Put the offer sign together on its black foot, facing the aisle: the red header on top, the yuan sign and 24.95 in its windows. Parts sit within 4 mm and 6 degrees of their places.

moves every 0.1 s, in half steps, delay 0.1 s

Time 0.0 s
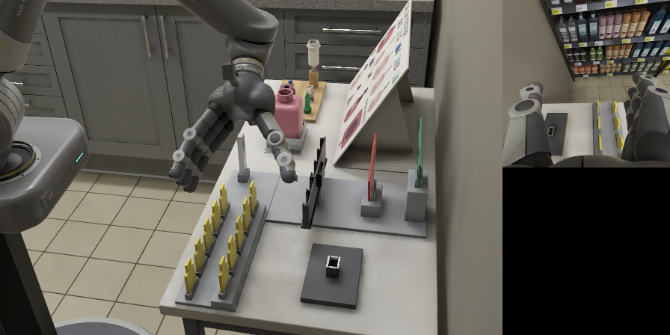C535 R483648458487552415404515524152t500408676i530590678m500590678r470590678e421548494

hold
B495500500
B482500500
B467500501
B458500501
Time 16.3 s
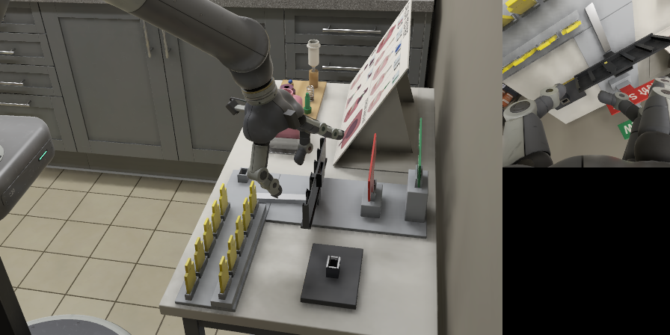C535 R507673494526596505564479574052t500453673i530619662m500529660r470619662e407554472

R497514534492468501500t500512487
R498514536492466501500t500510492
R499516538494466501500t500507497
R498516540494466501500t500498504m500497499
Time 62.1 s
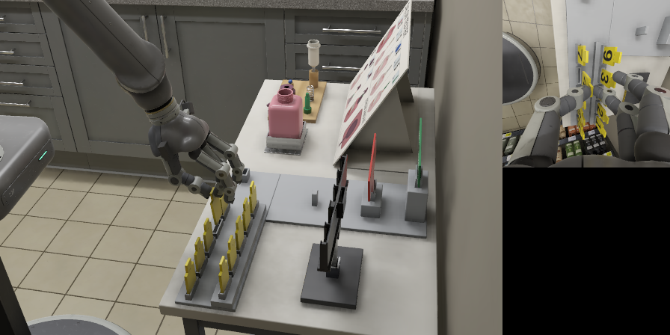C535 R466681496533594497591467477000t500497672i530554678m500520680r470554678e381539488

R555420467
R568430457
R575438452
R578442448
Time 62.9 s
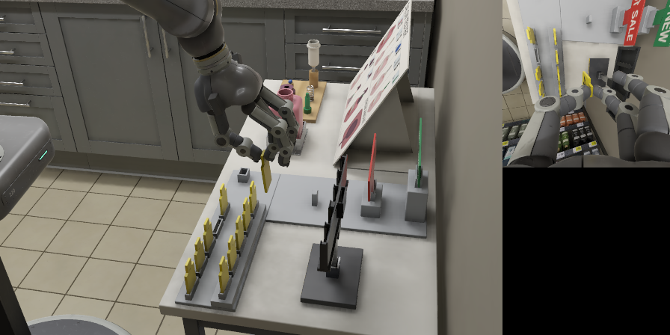C535 R494650478532595497592468477000t500496672i530554678m500520680r470554678e383541481

R581454451
R580468454
R576484460
R562502471
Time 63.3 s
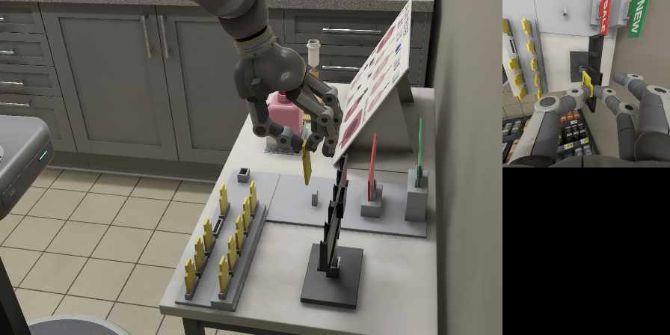C535 R512640467532595497592468477000t500496672i530554678m500520680r470554678e395547475

R542512482
R520510491
R505504498
hold
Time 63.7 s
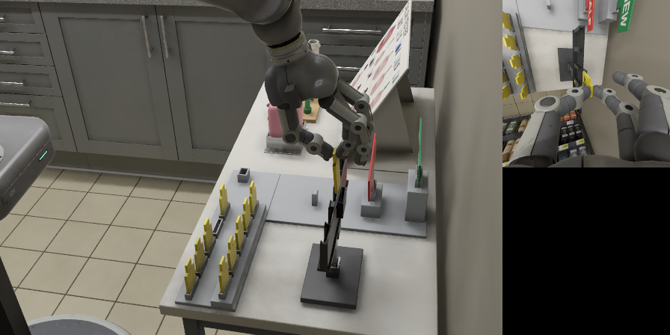C535 R522642463532595497592468477000t500496672i530554678m500520680r470554678e404552471

hold
R502500499502502510500
R504502498505502517500
R506508499504500514500
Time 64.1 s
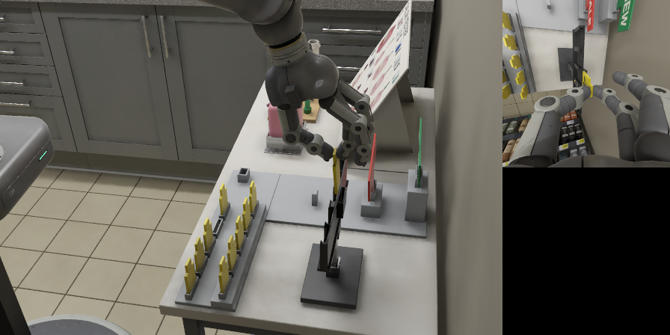C535 R522641463530595497592470476000t500496672i530554678m500520680r470554678e405553471

R502512499
R500514500
R500522500
R500538500
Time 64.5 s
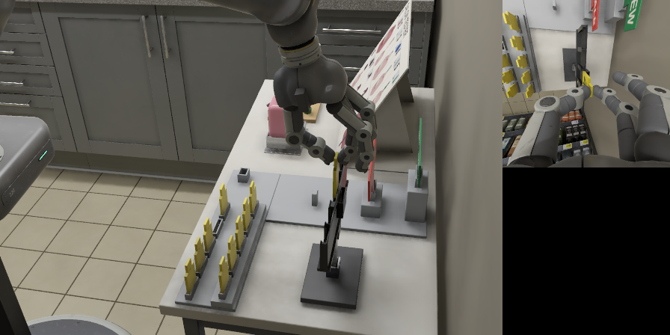C535 R522644463524597499594476475000t500496672i530554678m500520680r470554678e409556470

R499548498500498500500
R499550498
R500546500
R498534501
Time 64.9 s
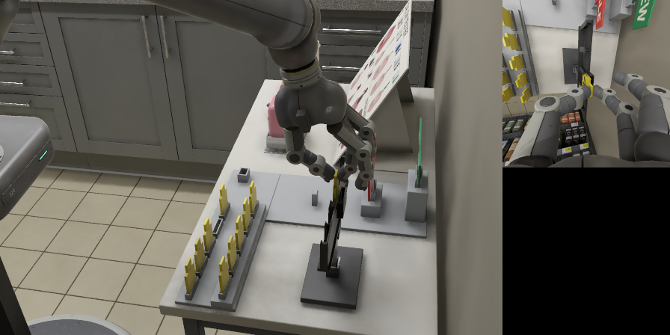C535 R522653462524597499594477476000t500496672i530554678m500520680r470554678e411558469

R498516501
R500504500
hold
hold
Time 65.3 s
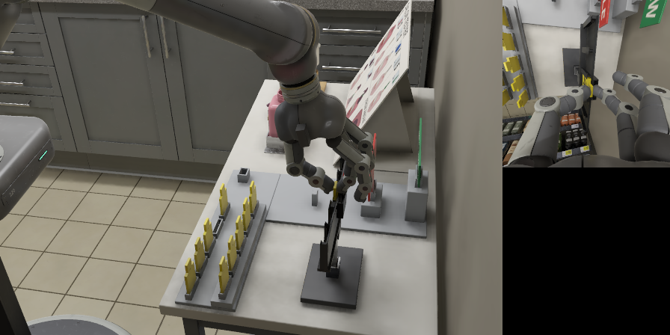C535 R522658462524597499594476476000t500496672i530554678m500520680r470554678e412559469

hold
Rt500491502m500508500
Rt500486503m500507499
Rt500484503
Rt500496501m500507499
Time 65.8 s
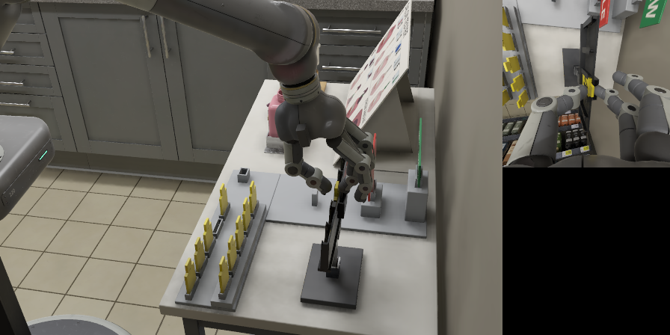C535 R522658462524597499594476476014t500488675i530554678m500525680r470554678e412559469

Rt500504499m500505499
Rt500508498
Rt500506499
hold
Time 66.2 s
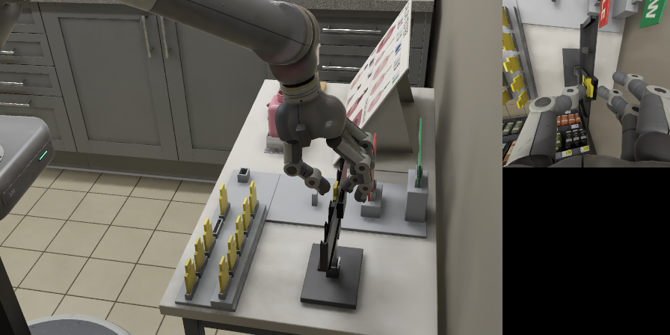C535 R522658462524597499594476476018t500489674i530554678m500530679r470554678e412559469

Rt500502500
hold
hold
R489478509
R474460520499500498500e466472508
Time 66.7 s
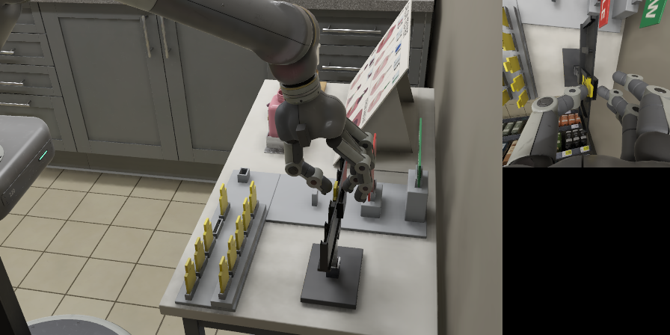C535 R522658463524597499594476476016t500491674i530554678m500530679r470554678e412559469

R451466539498500496500
R434490555
R431512567499500498500
R434524568498500496500
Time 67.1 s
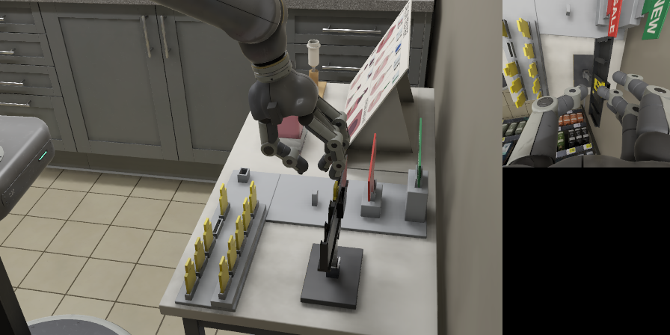C535 R511653472526596498594474476016t500491674i530554678m500530679r470554678e402551473

R441532569
R445540570501500497500
R448544571500500496500
R450544570
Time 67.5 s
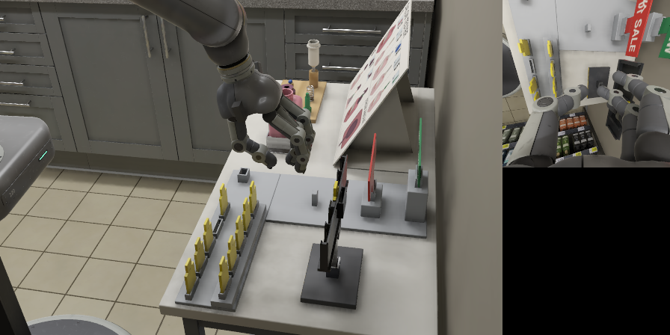C535 R498661488530596498593471476016t500491674i530554678m500530679r470554678e394545480

R450544570499500498500
R453548567499500498500
R460552554499500498500
R469556540499500498500
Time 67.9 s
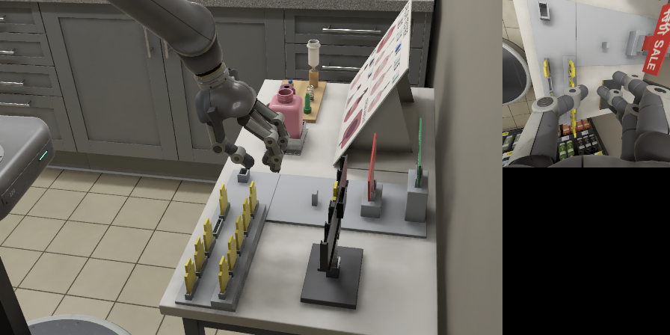C535 R487671503532595497592468477016t500491674i530554678m500530679r470554678e391543487

R483554521
R494542507
R498524501
hold
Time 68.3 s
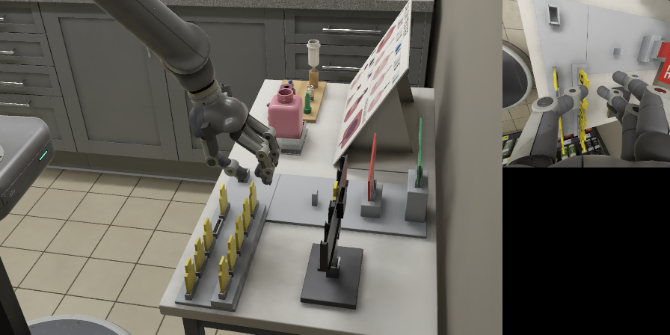C535 R484681507532595497592468477016t500491674i530554678m500530679r470554678e395545491

hold
hold
R499520498499500498500
R500540500
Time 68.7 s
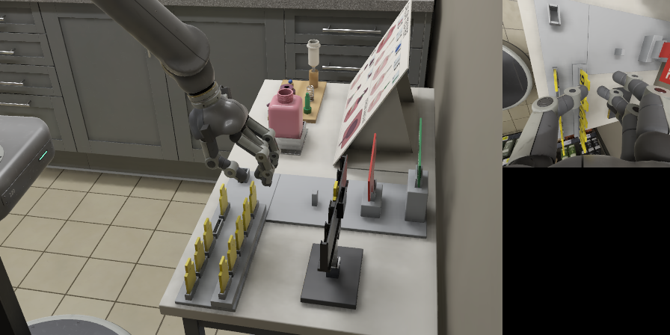C535 R484682507533594497592468476016t500491674i530554678m500530679r470554678e396545491

R503540501
R504524498
R501510497
hold
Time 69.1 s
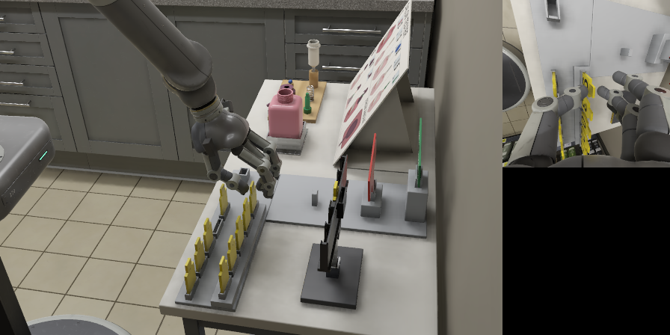C535 R485689506533594496592467477016t500491674i530554678m500531679r470554678e401548493

hold
hold
Rt500510494m500491499
Rm500493501
Rm500493501
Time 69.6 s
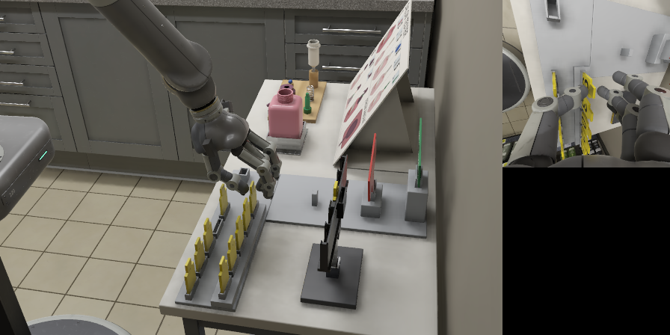C535 R485690506533594496591467477013t500493673i530554678m500529678r470554678e401548493

Rm500493500
Rt500503498m500492500
Rt500503499m500492500
Rt500503500m500491500
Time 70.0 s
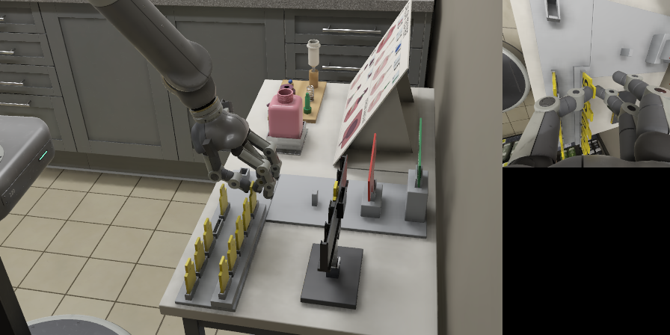C535 R485690506533594496591467477000t500500669i530554678m500522680r470554678e401548493

Rm500490498
Rt500502501
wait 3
R502472499
R502440495
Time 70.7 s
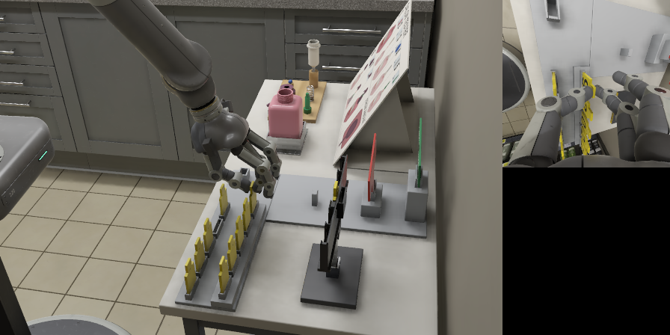C535 R484689506533594496591467477000t500500671i530554678m500521681r470554678e401548493

R510418478
R519414459
R528422440
R532432429e480494463
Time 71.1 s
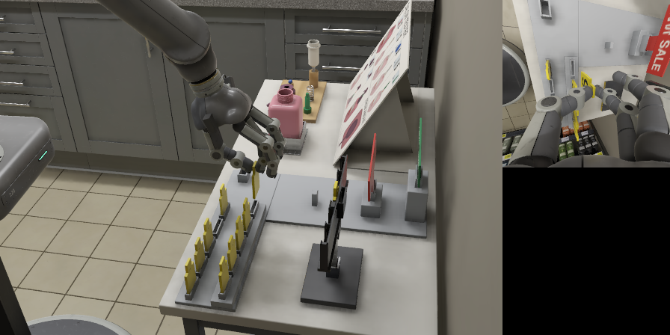C535 R488671500533594496591467477000t500500671i530554678m500521681r470554678e391543489

R536440423
R536442419
R537442420500502500500
R537442420
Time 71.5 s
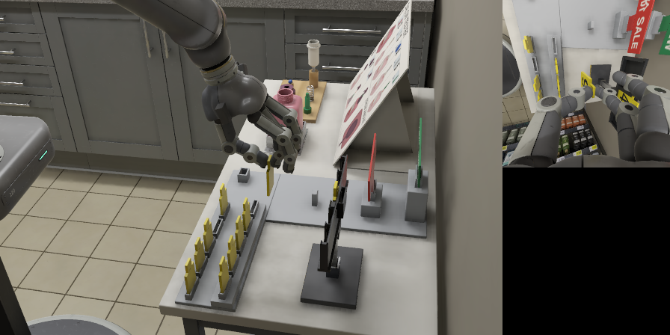C535 R495658483533594497591467476000t500500671i530554678m500521681r470554678e388542481

R537444420
R537444420
R542446421500502500500
R549456422
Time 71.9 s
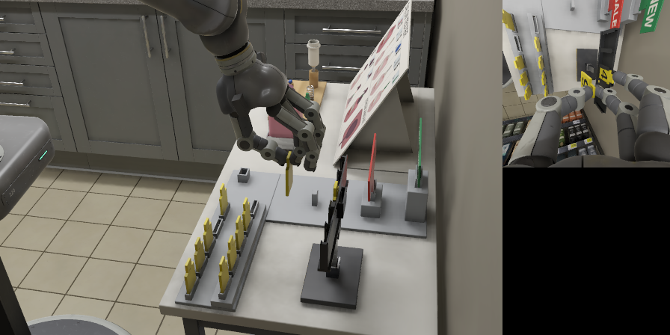C535 R504645465533594496591467476000t500500671i530554678m500521681r470554678e389543476

R556472428
R557490440
R548504459
R533514475
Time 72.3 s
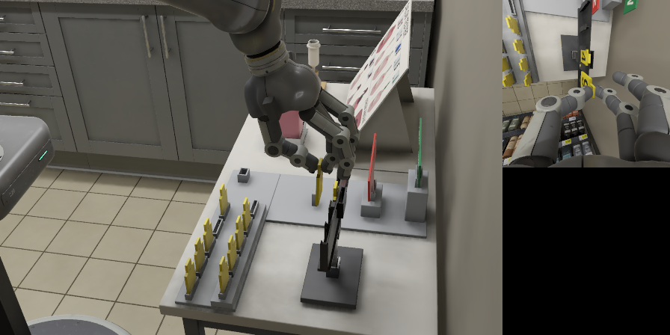C535 R515640451532595497591468475000t500500671i530554678m500521681r470554678e397549469

R514510487
hold
R500500500
hold
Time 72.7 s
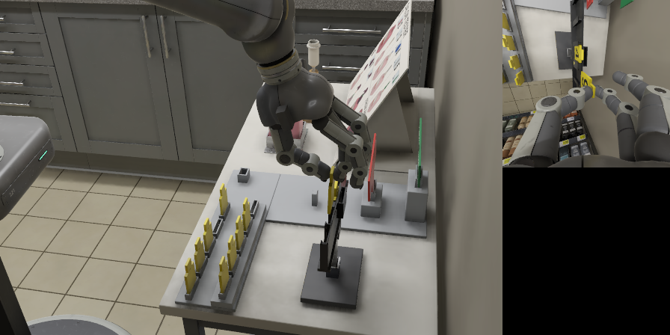C535 R518642448533594496591467475000t500500671i530554678m500521681r470554678e401552466

R500502500
R496508502498500496500
R495516502498498495500
R496520500
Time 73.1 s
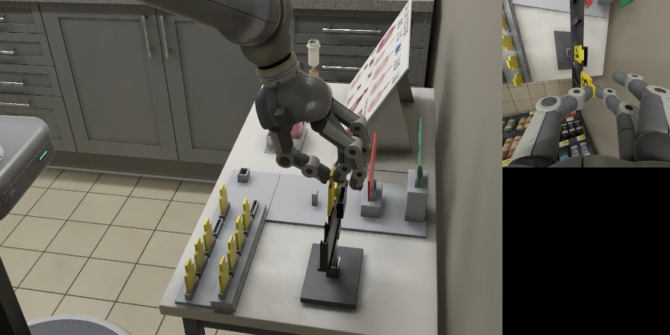C535 R518643449534594496591466476000t500500671i530554678m500521681r470554678e401552467

R499524498
R502538499
R501550502
R498554501500498500500
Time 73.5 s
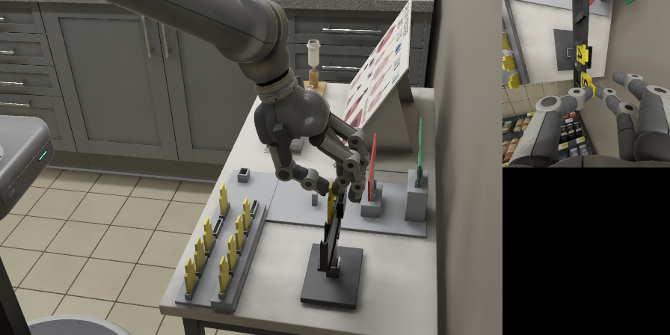C535 R518650448535594495591465476000t500500671i530554678m500521681r470554678e401552466

R498546501
R500530500
R500516500
hold
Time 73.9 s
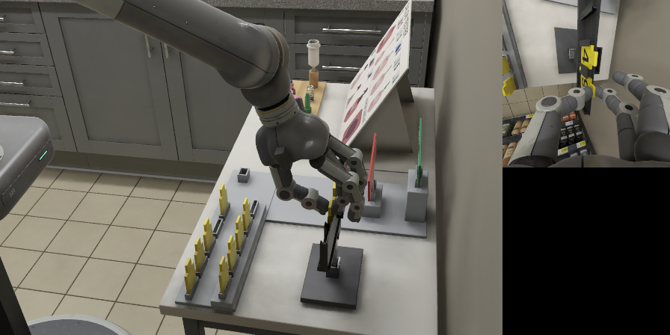C535 R518659449535594496591465477000t500500671i530554678m500521681r470554678e404555464

hold
R500500500
hold
Rt500495503m500508500
Rt500492504
Rt500489505m500508499
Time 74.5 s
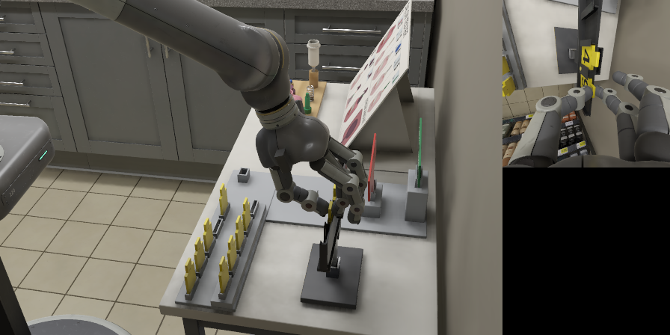C535 R518660449535594496591465477000t500499671i530554678m500523681r470554678e404555464

Rt500494502m500506499
Rt500498500m500502498
hold
Rt500501499m500500498
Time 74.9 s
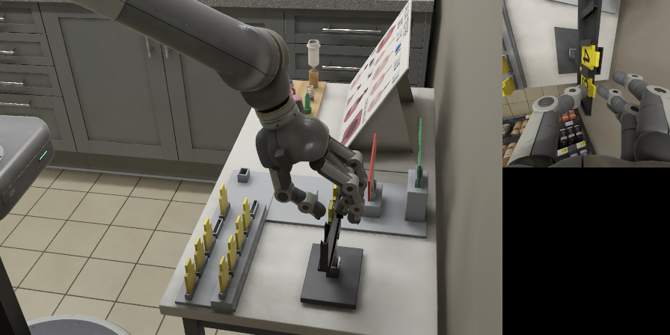C535 R518660449535594496591465477016t500491675i530554678m500530679r470554678e404555464

hold
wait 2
R488474503
R473454508
R443464519
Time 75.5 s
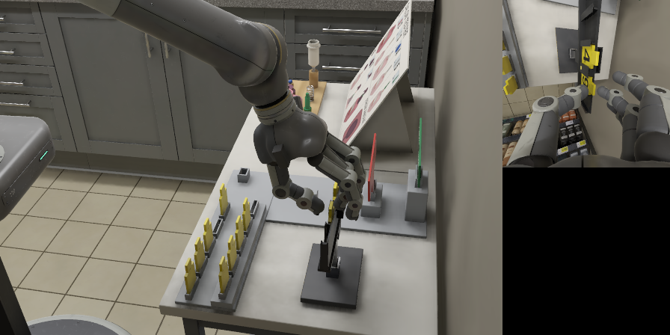C535 R516656449535594496591465477015t500492674i530554678m500530678r470554678e403554465

R421492528
R411516532499500503500
R414530533
R420544531
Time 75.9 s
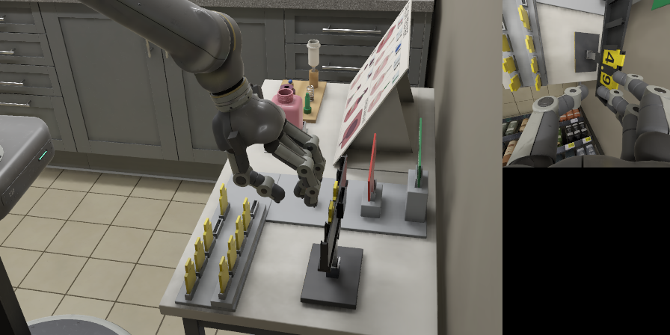C535 R499656455535594495591465477015t500492674i530554678m500531678r470554678e390545471

R423554529502500504500
R426558530
R430558530499500503500
R441560526499500503500e495498502
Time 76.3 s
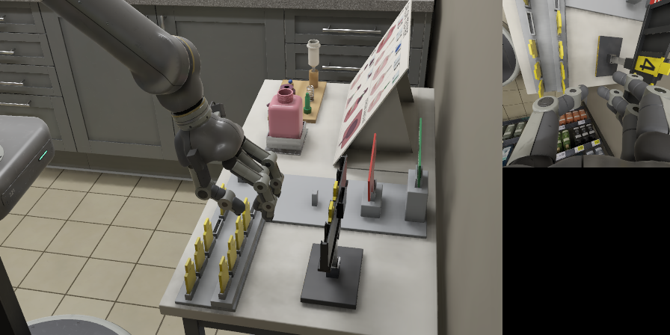C535 R482667462534594495591466477015t500492674i530554678m500531678r470554678e383541476

R458560518
R477556508
R491544504
R498524501
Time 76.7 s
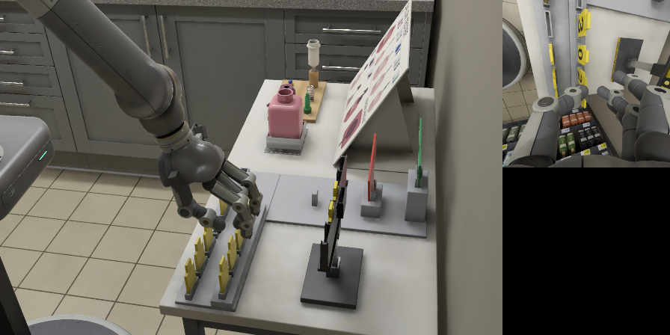C535 R474680465533594495592467477015t500492674i530554678m500531678r470554678e384542476

hold
R499500498
hold
R500502500
R500520500
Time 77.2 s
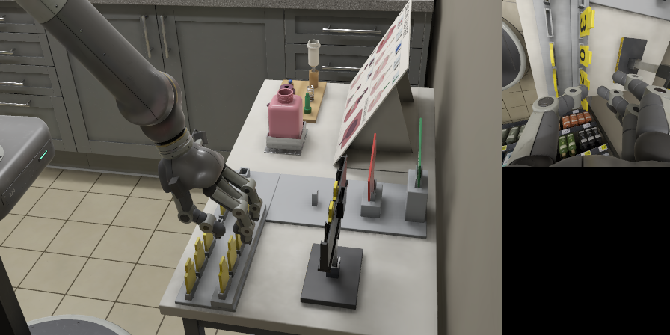C535 R474682465533594495592467477015t500492674i530554678m500531678r470554678e386543475

R500538500
R503538501
R504526498
R502510499498500501500
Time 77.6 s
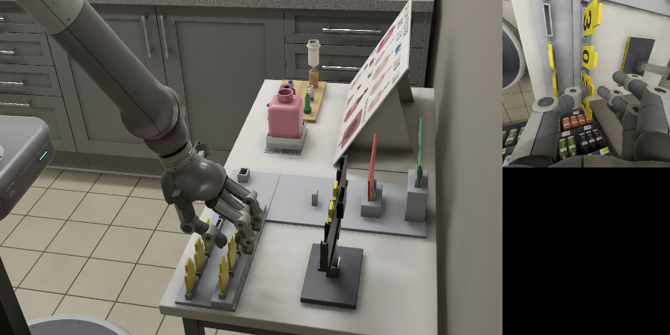C535 R475689465533594495592467477015t500492674i530554678m500531678r470554678e391545474

R500502500
hold
hold
Rt500509494m500491500
Rm500494502
